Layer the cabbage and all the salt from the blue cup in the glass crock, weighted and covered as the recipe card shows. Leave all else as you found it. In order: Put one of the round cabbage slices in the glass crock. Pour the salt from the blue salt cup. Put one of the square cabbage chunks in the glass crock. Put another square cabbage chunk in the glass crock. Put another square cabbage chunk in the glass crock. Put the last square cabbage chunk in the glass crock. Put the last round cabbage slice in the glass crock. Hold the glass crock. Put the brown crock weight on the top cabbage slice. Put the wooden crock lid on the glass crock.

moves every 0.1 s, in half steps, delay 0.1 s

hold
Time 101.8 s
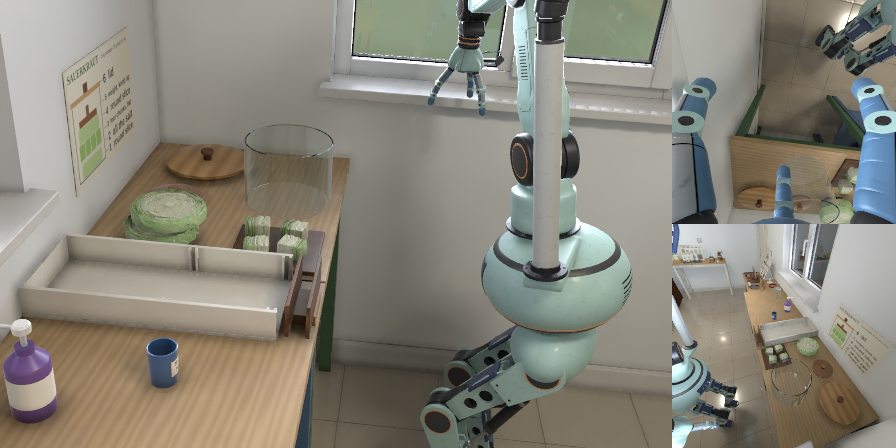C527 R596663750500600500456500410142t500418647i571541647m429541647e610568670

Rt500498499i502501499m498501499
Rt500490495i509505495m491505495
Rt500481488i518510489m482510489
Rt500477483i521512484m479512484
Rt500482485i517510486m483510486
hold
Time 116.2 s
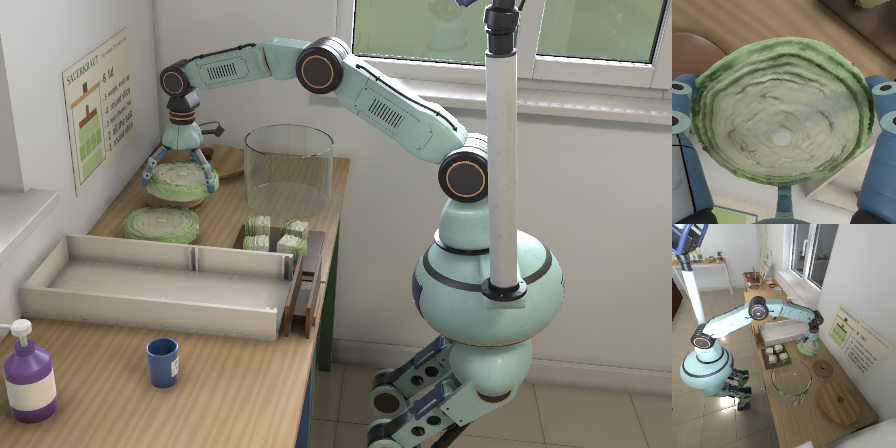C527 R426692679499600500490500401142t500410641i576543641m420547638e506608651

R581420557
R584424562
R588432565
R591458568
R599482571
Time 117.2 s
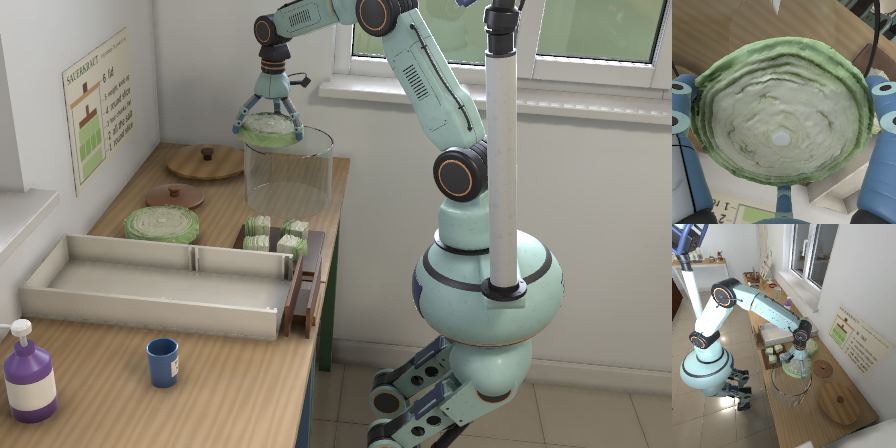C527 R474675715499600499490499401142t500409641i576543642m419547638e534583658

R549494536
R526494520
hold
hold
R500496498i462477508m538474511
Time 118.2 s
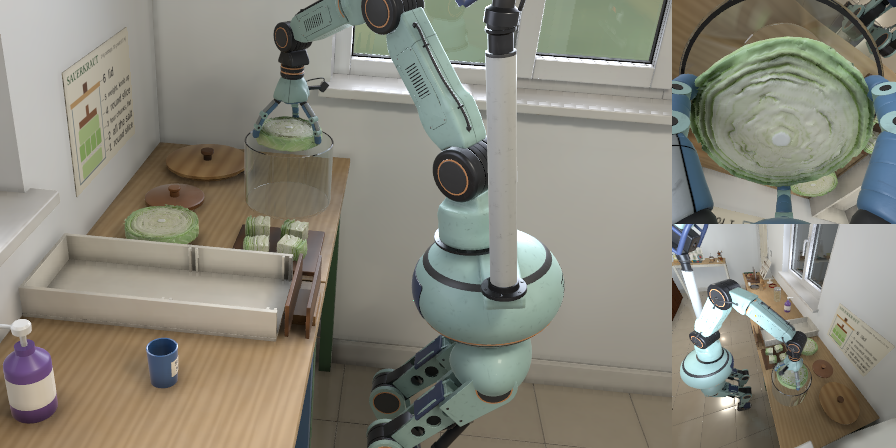C527 R483682721500600500490500401142t500409640i576543642m419547638e537583662

R500574498
R500574500
R500572500
R500572500
R502570500i463476508m538475511
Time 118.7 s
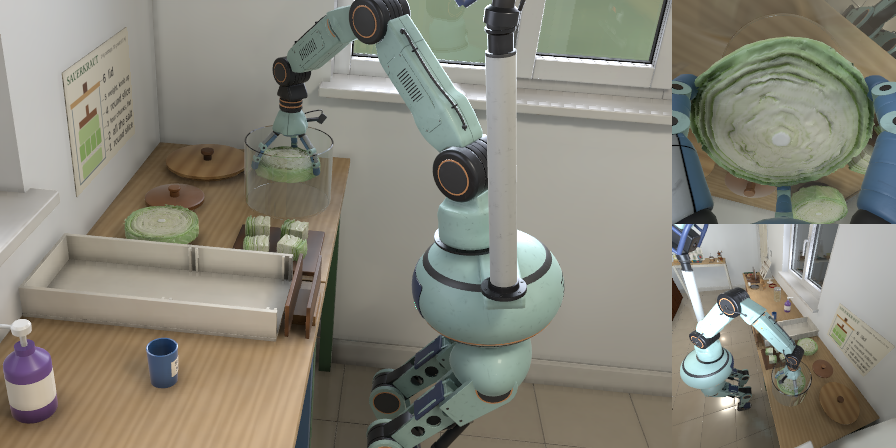C527 R483704721500600499490499401142t500409640i576543642m419546638e531590667

R502568500
R500556498
R500540498
R500530498
R500524500
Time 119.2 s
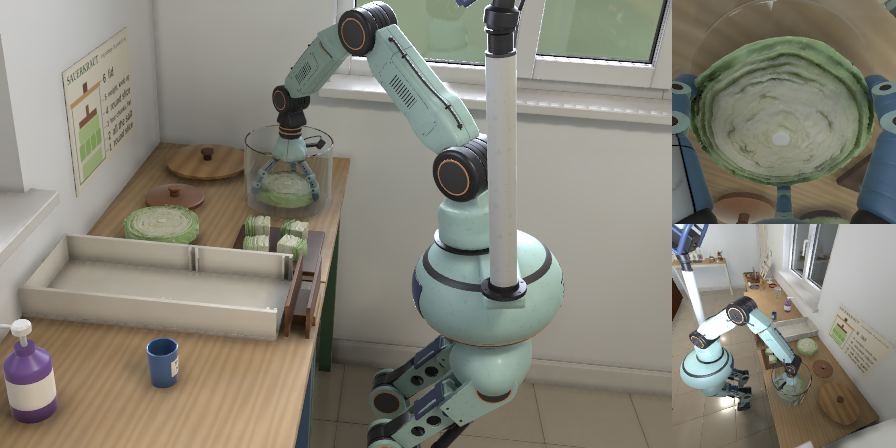C527 R483722721500600500490500401142t500409640i576543642m419546638e525599673

R500512500
Rt501533509m537475511
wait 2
R500506500t500516506i482488507m518488509
Rt500499500i500500501m500500501
Rt500498499i502501499m498501499
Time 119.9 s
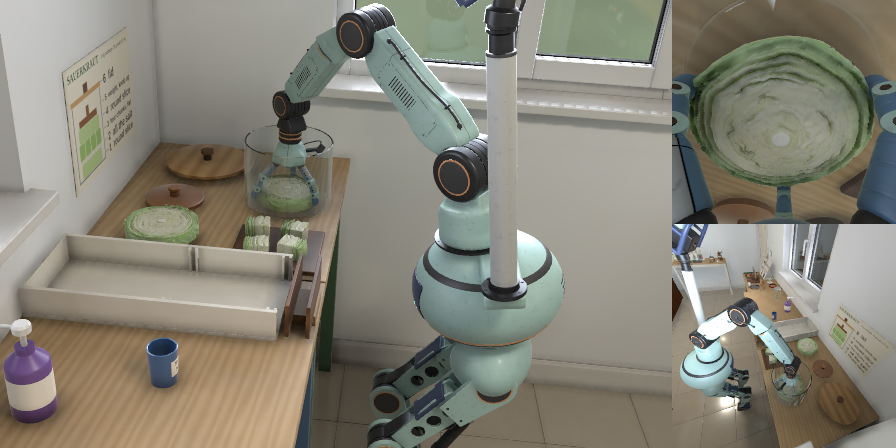C527 R483723721499600501490501401142t500408640i577543641m419547638e524600673

Rt500497498i503502498m497502498
Rt500490491i509505494m492505494
Ri512508492m490506494
Rt500493494i509507493m491505493
Rt500499500i502503497m495503495
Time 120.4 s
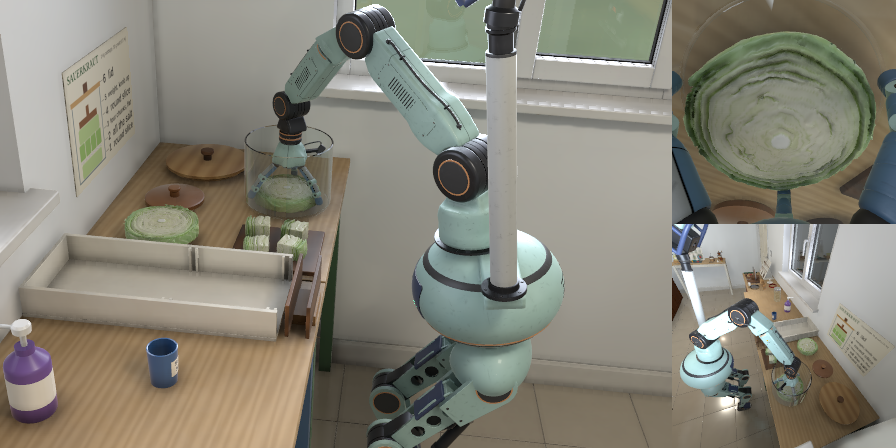C527 R483724722500600500490500401142t500397631i586549636m411552635e524600674

R498486498i495498503m497502496
R500460498t500503502i494497503m502499501
R500434500t500501501i503501498m500500499
R500414500
R500402500
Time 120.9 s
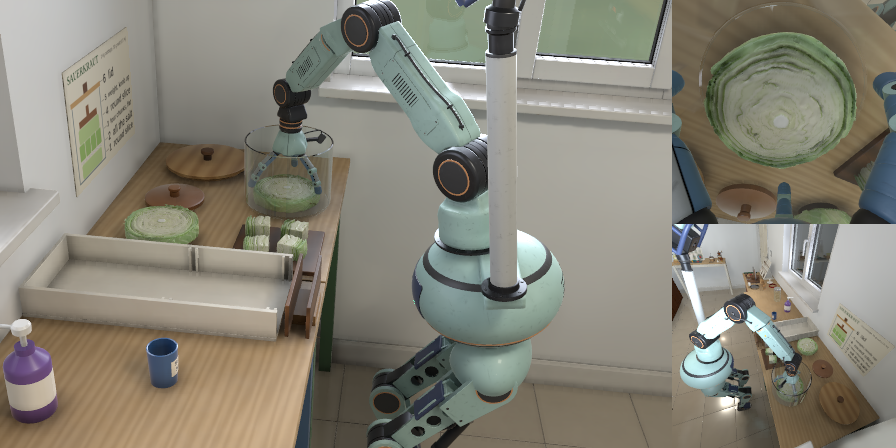C527 R483713721500600500490500401142t500398633i585549636m412551634e527596671

R500396500
R502396498i503502498
R503398495m499500500
R502404474498496498500i504503497
R501412439498490498500
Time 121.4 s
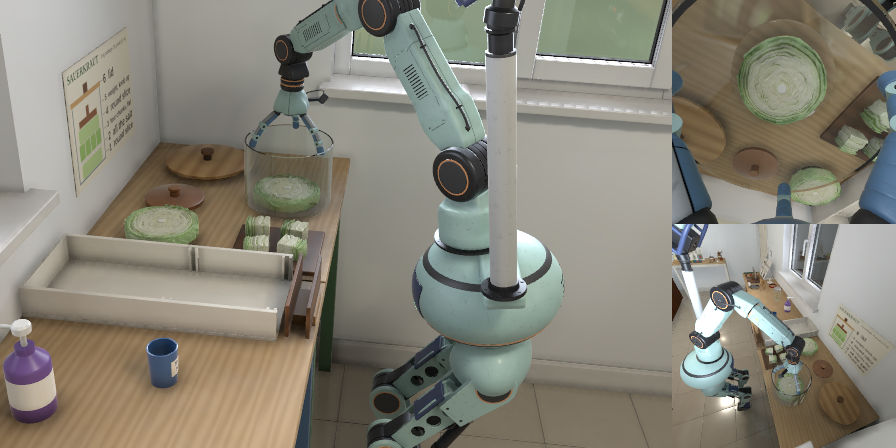C527 R483685720499600500490500400142t500398633i585549636m411551633e535585663

R501426412500488500500
R500430398500486500500i500499500
R501434396498484498500
R499434395498484500500i499499501
R499436395498484500500
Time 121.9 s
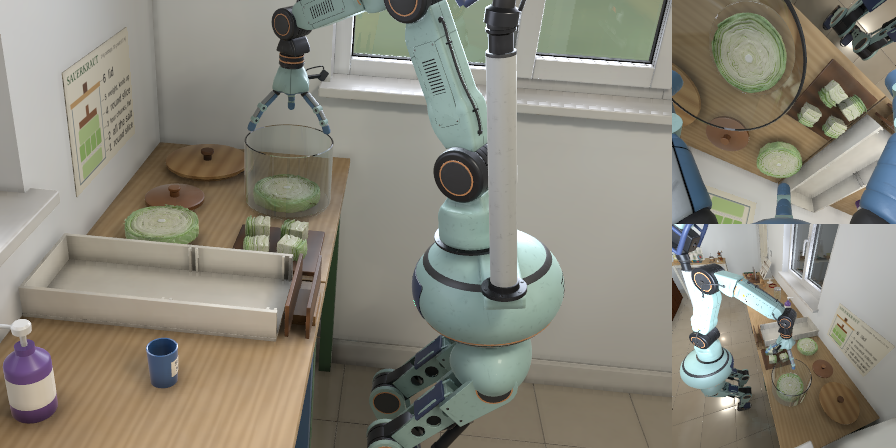C527 R483665695500600501503501400142t500398633i589551633m411551634e546573645

R499434393498484500500
R501438394498486500500
R499440393498486500500
R500444391498484500500
R498450389498484500500
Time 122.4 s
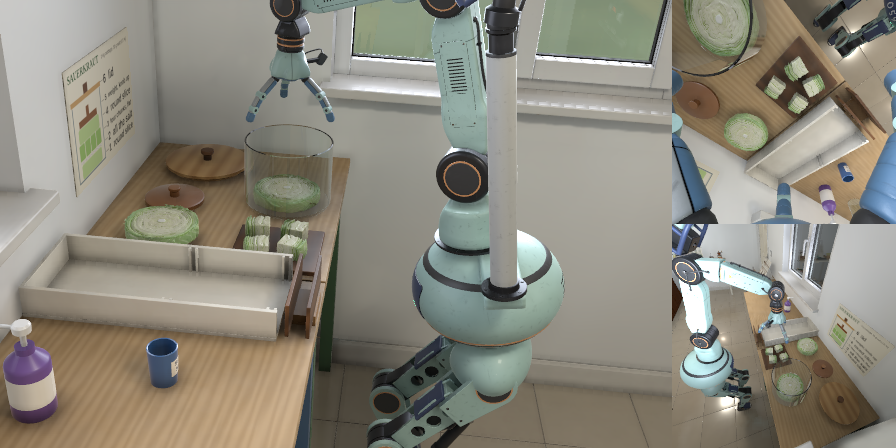C527 R483645663500600501519501402142t500398633i589551634m411551634e563566630

R500464381496484499500
R500486379496484499500
R499500377498484500500
R497506376498486500500
R497508376496486499500
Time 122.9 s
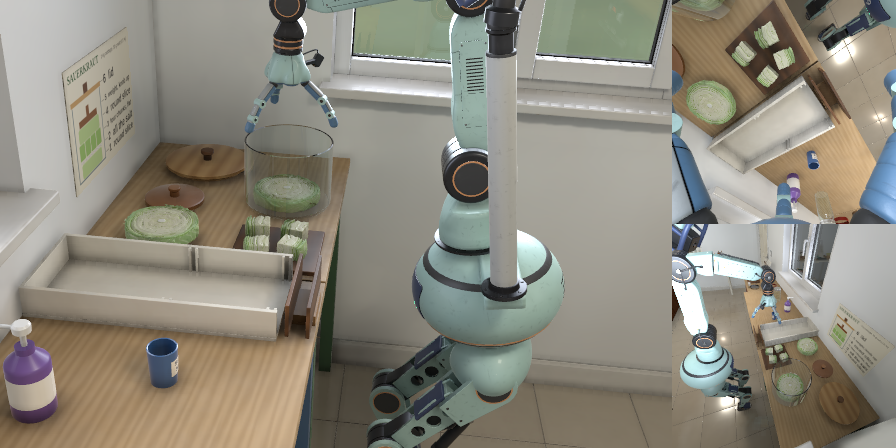C527 R483641630500600502533501406142t500398633i589551634m411551634e570565628

R498510372496484499500
R499510375498484500500
R498510372498484502500
R497508376496484501500
R499508385496486499500
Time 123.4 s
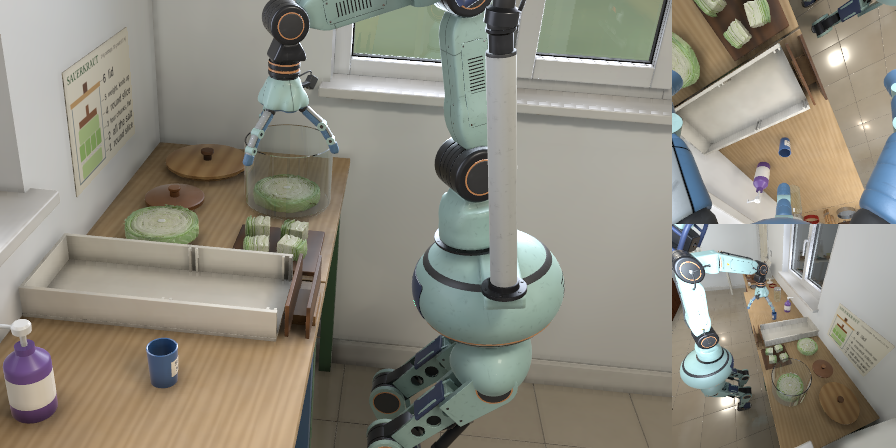C527 R483643596500600501546501411142t500398633i589551634m411551634e563566627

R500508402496488499500
R499506422498490500500
R498504452
R499504479
hold
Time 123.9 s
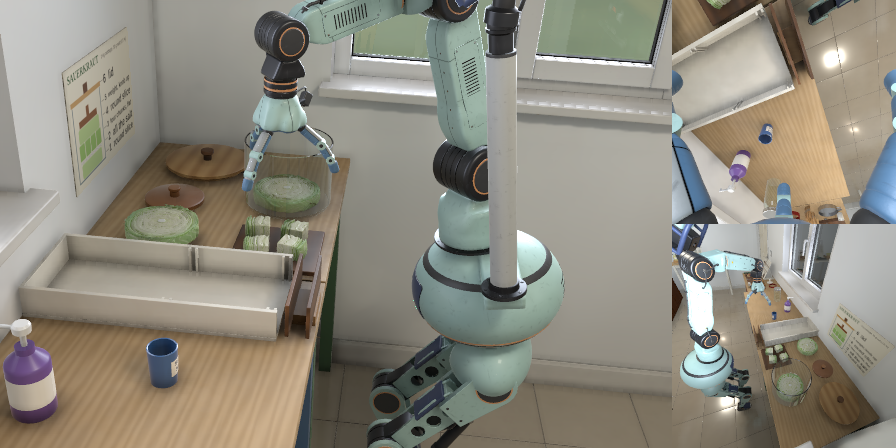C527 R483644578500600501552501415142t500398633i589551634m411551634e557567622

hold
hold
R500500500t500509508i491495508m509495508
Rt500523514i482490511m518490511
Rt500517510i482490510m518490510
